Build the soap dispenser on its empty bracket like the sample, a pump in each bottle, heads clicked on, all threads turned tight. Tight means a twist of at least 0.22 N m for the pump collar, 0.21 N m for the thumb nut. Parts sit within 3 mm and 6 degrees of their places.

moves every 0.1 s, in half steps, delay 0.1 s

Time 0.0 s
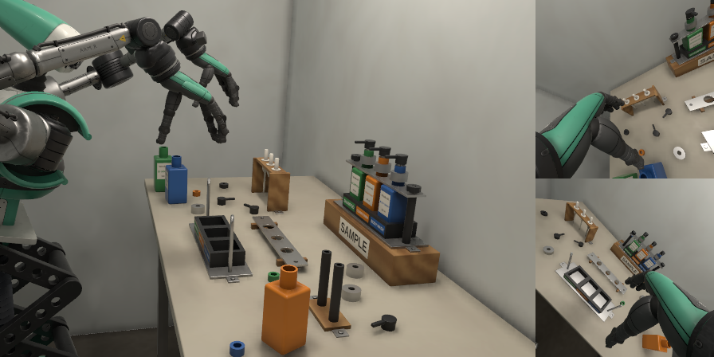C516 R467554507499600501586500551096t515488623i521606624m504606625r487607622l472604602e387533441 L471549605500600500414500450096t515512623i521394624m504394625r487393622l472396602e390535645

hold
R498492500e507504493 L498492500
R496478497500500498500e517504485 L496476497e489468496
R496460497e524492478 L494456497500500498500e479444492
R496448497e526476480 L494444497e478434488
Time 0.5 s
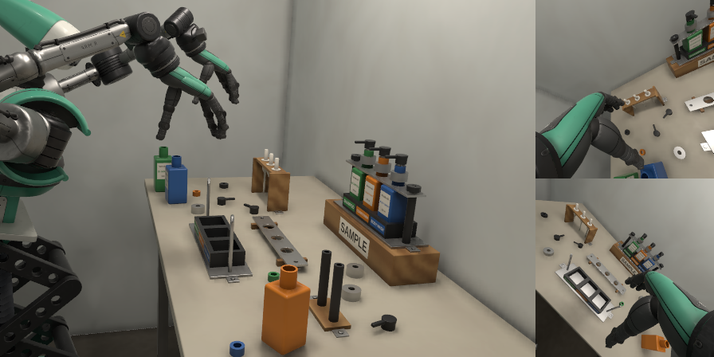C516 R467551507500600501586499551096t515488623i521606624m504606625r487607622l472604602e388534439 L470546605500600500414500450096t515512623i521394624m504394625r487393622l472396602e389532645

R496446499e527470485 L496444499e482438487
R500456502500500500500e521468488 L500456500e486448487
R502458502e516464489 L504460503e486450489
R502458500e516460491 L502460502e486448489
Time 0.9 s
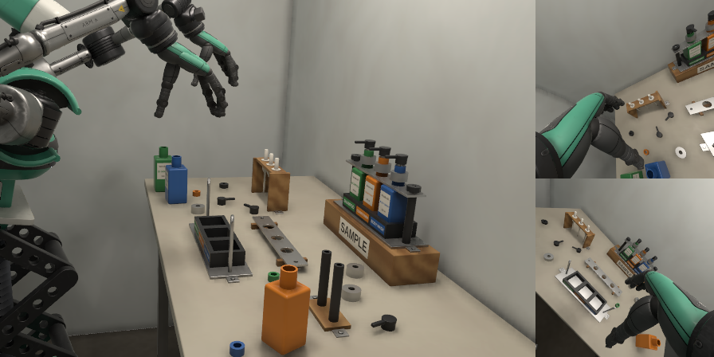C516 R466540507500600501586499551096t515488623i521606624m504606625r487607622l472604602e393528436 L470535604501600500414501450096t515512623i521394624m504394625r487393622l472396602e385519642

R502460500e514460492 L502462502e486448489
R502472502500500502500e511462494 L502474500e489456492
R504488503e509474496 L504490503500500502500e493472497
L504502503
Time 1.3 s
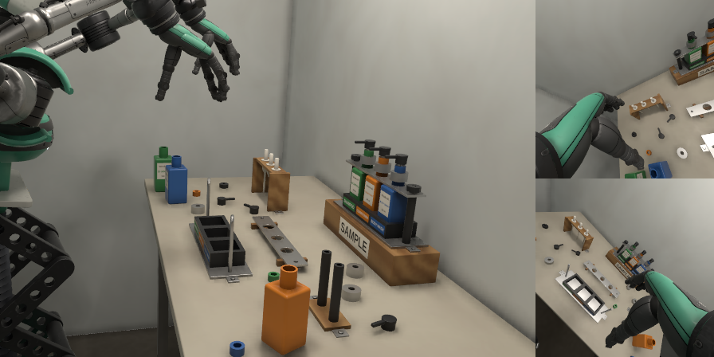C516 R466533507499600501586500551096t515488623i521606624m504606625r487607622l472604602e396520434 L470528605501600500414500450096t515512623i521394624m504394625r487393622l472396602e382508640

hold
hold
hold
hold
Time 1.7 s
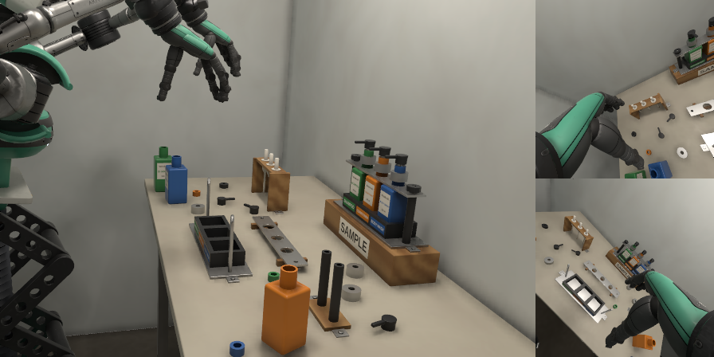C516 R467533507499600501586500551096t515488623i521606624m504606625r487607622l472604602e397518434 L471529605500600500414500449096t515512623i521394624m504394625r487393622l472396602e382507639

L498496498498500500500
L501500494494500499500
L503504486486500497500
L502508476476502496500e494508513
